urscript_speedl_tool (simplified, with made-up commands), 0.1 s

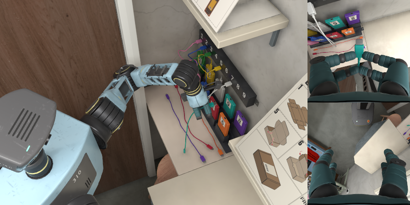R -129 675 121, 0 100 0, 49 0 87, 112, tips 19 -66 131, 19 66 131, -19 66 131, -19 -66 131. L 127 910 642, 34 94 5, 9 2 -100, 9, tips 19 13 107, 19 -12 107, -19 -6 108, -19 6 108. Base. Camera 1240, -5 80 60, 100 6 0

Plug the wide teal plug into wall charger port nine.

right: speedl(in_tool([0.000, 0.000, 0.000, 0.00, 0.00, 0.00]), a=5)
right: rq_move(0)
right: set_thumb([0.000, 0.000, 0.000])
right: set_index([0.000, 0.000, 0.000])
right: set_middle([0.000, 0.000, 0.000])
right: set_ring([0.000, 0.000, 0.000])
left: speedl(in_tool([0.118, -0.035, 0.082, 0.09, -0.24, -0.28]), a=5)
left: rq_move(255)
left: set_thumb([0.000, 0.000, 0.000])
left: set_index([0.000, 0.000, 0.000])
left: set_middle([0.000, 0.000, 0.000])
left: set_ring([0.000, 0.000, 0.000])
set_base([0.000, 0.000, 0.00])
